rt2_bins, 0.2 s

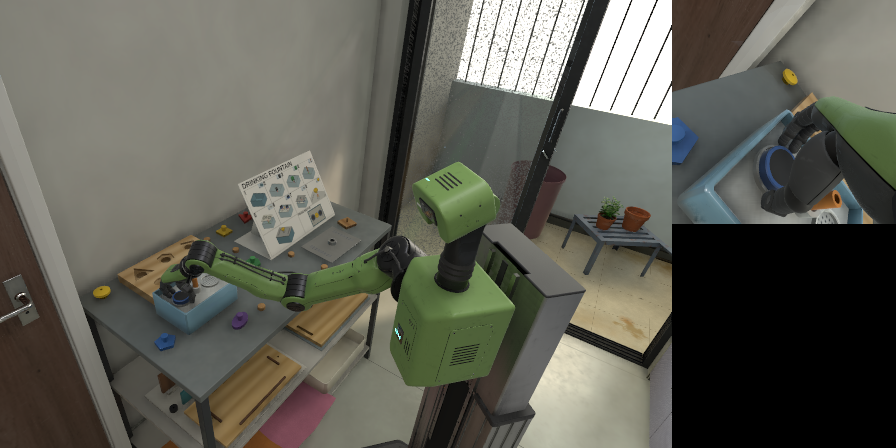R 619 -446 933, -10 -17 -98, 84 -55 1, 57, tips 16 12 125, 24 84 125, 6 83 125, -10 42 58. Base. Camera 468 543 1791, -25 -81 -53, -96 26 7

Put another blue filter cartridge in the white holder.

0 128 128 128 128 128 128 97 128 128 128 128 127 128 128 128 128 128 128 131 128 128 128
